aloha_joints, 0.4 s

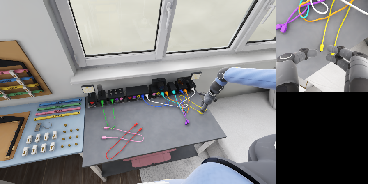R joints 54 73 -88 83 -56 -4 147, 581 -681 65, -1 0 -100, 65 -76 -1, 24, tips 0 -24 159, 15 23 160, -15 22 160. Torso joints 893. Base. Head -16 49. Camera 129 35 962, 63 -21 -75, -28 -96 3
[0.947, 1.277, -1.542, 1.446, -0.984, -0.067, 2.569, 0.16, 0.000, -0.024, 0.159, 0.015, 0.023, 0.160, -0.015, 0.022, 0.160, 0.893, 0.000, 0.000, 0.000, -0.284, 0.851]

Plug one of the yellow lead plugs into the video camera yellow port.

[0.934, 1.286, -1.538, 1.459, -0.971, -0.081, 2.626, 0.16, 0.000, -0.024, 0.159, 0.015, 0.023, 0.160, -0.015, 0.023, 0.160, 0.893, 0.000, 0.000, -0.001, -0.284, 0.851]
